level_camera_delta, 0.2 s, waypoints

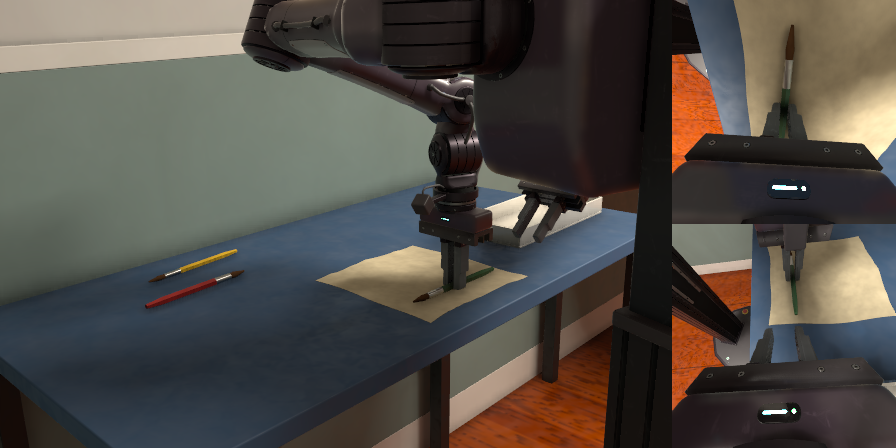R 318 373 1188, -57 64 -52, -68 -1 74, 30. L 176 420 1093, 0 100 0, -67 0 74, 11. Base. Camera 434, -1 28 96, 100 3 0

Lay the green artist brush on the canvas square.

R500500500500500500500 L499501499500500500495 B500500500
